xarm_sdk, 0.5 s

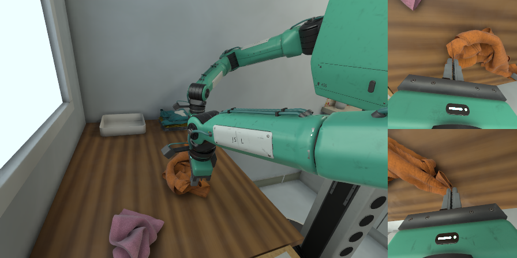R 520 -276 844, 1 9 -100, 7 -99 -8, 3. L 581 21 852, 2 -24 -97, -2 -97 24, 4. Base. Camera 697 457 1227, -21 -89 -41, -98 19 8
right.set_servo_cartesian([519.9, -275.7, 844.5, -175.1, -1.1, 4.1])
right.set_gripper_position(20)
left.set_servo_cartesian([580.8, 21.0, 852.0, 166.0, -1.5, -0.9])
left.set_gripper_position(28)
base.move(0.0, 0.0, 0.0)

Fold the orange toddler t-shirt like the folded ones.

right.set_servo_cartesian([563.6, -326.8, 918.4, -172.5, -3.0, 4.3])
right.set_gripper_position(0)
left.set_servo_cartesian([576.6, 17.8, 927.0, 165.9, -3.3, 2.5])
left.set_gripper_position(36)
base.move(-0.1, 0.0, 0.0)
